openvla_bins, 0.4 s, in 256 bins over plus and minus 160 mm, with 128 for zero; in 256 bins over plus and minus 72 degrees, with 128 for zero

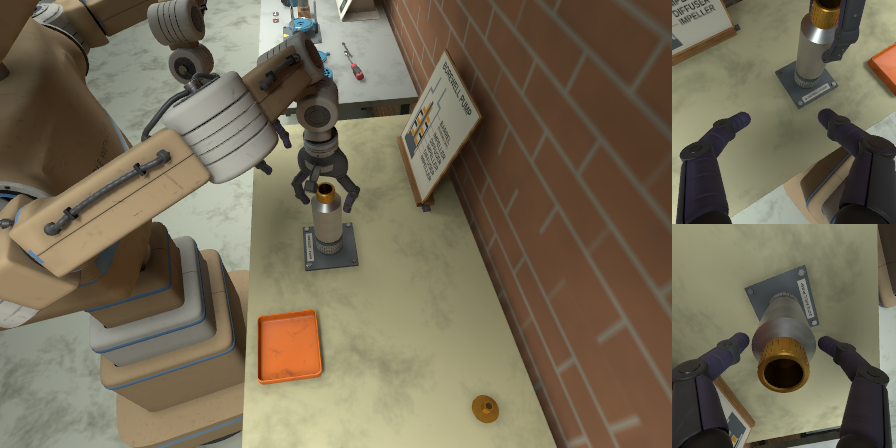R -20 -43 789, 4 61 79, -96 -19 19, 71, tips 0 -44 146, 0 43 146. L -129 -149 835, 61 66 43, -39 73 -56, 69, tips 0 43 146, 0 -43 147. Base. Camera 1443, -3 -61 -79

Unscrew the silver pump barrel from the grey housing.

128 128 128 131 179 194 143 128 128 128 128 128 128 128 128 128 128 128 128 142 128 128 128 128 128 128 128 128 128
